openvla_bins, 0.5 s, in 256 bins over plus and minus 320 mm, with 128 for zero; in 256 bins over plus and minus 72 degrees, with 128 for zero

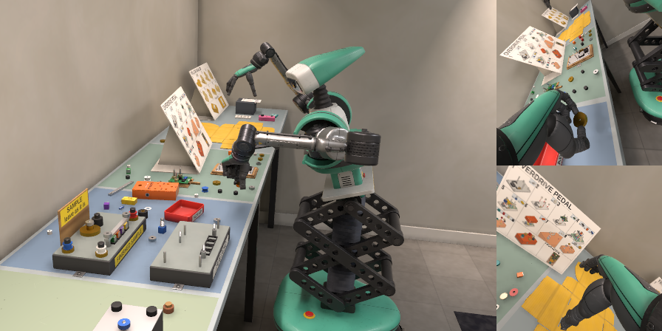R -29 -325 2208, -5 95 32, -100 -6 3, 96, tips 15 -12 123, 21 106 124, 4 106 125, -13 107 122, -28 104 102. L -29 70 1573, -5 94 32, 27 33 -91, 13, tips 17 -27 107, 17 -66 108, 6 -43 65, -10 -41 58, -21 -40 53. Base. Camera 663, 5 -94 -33

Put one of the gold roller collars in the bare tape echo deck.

128 128 128 128 128 128 255 128 128 128 128 128 128 128 128 128 128 128 128 128 128 128 116 137 77 130 104 120 0 128 128 128 128 128 128 128 127 127 128 127 128 128 127 127 128 128 128
